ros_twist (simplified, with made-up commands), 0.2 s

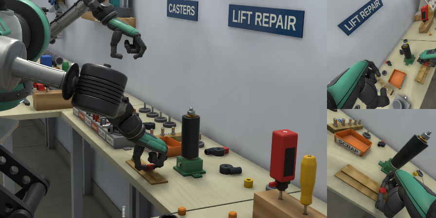R 437 127 13, -3 9 -100, 90 43 2, 5, tips 18 32 106, 19 60 108, 6 45 63, -10 43 56, -22 42 51. L 361 370 292, 4 -11 -99, -99 10 -5, 19, tips 17 -23 107, 17 -71 108, 6 -43 74, -9 -40 66, -21 -39 60. Camera 444 -1297 535, 2 97 -23, 100 -1 2

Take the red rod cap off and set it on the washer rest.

right_twist: {linear: {x: 0.001, y: 0.000, z: -0.004}, angular: {x: 0.00, y: 0.00, z: 0.00}}
right_gripper: {position: 0.000}
right_thumb: {thumb_x: -0.001, thumb_y: -0.010, thumb_z: 0.004}
right_index: {index_x: -0.004, index_y: 0.007, index_z: 0.007}
right_middle: {middle_x: 0.000, middle_y: 0.000, middle_z: 0.000}
right_ring: {ring_x: 0.000, ring_y: 0.000, ring_z: 0.000}
right_little: {little_x: 0.000, little_y: 0.000, little_z: 0.000}
left_twist: {linear: {x: 0.000, y: 0.000, z: 0.000}, angular: {x: 0.00, y: 0.00, z: 0.00}}
left_gripper: {position: 0.020}
left_thumb: {thumb_x: 0.000, thumb_y: 0.000, thumb_z: 0.000}
left_index: {index_x: 0.000, index_y: 0.000, index_z: 0.000}
left_middle: {middle_x: 0.000, middle_y: 0.000, middle_z: 0.000}
left_ring: {ring_x: 0.000, ring_y: 0.000, ring_z: 0.000}
left_little: {little_x: 0.000, little_y: 0.000, little_z: 0.000}
